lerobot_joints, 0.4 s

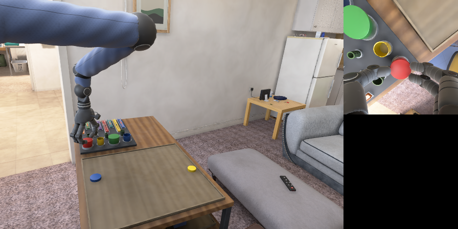R joints 90 23 -116 106 -65 -7 -17, 663 -52 58, -1 0 -100, -99 -15 1, 41, tips 0 -34 159, 15 30 161, -15 29 161. Torso joints 798. Base. Camera -41 -923 616, 82 45 -35, 49 -87 5
{"j1.pos": 89.9, "j2.pos": 23.3, "j3.pos": -116.4, "j4.pos": 106.1, "j5.pos": -64.9, "j6.pos": -7.0, "j7.pos": -17.3, "grip.pos": 27, "thumb_x.pos": 0.0, "thumb_y.pos": -34.1, "thumb_z.pos": 158.9, "index_x.pos": 15.2, "index_y.pos": 29.8, "index_z.pos": 160.9, "middle_x.pos": -15.2, "middle_y.pos": 29.5, "middle_z.pos": 160.9, "t1.pos": 797.6, "forward.pos": 0.0, "left.pos": 0.0, "turn_left.pos": 0.0}

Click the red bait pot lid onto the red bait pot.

{"j1.pos": 89.0, "j2.pos": 23.2, "j3.pos": -116.7, "j4.pos": 105.2, "j5.pos": -64.3, "j6.pos": -7.4, "j7.pos": -18.0, "grip.pos": 17, "thumb_x.pos": 0.0, "thumb_y.pos": -20.1, "thumb_z.pos": 153.2, "index_x.pos": 15.2, "index_y.pos": 17.0, "index_z.pos": 155.9, "middle_x.pos": -15.2, "middle_y.pos": 17.4, "middle_z.pos": 155.9, "t1.pos": 796.7, "forward.pos": 0.0, "left.pos": 0.1, "turn_left.pos": 0.0}
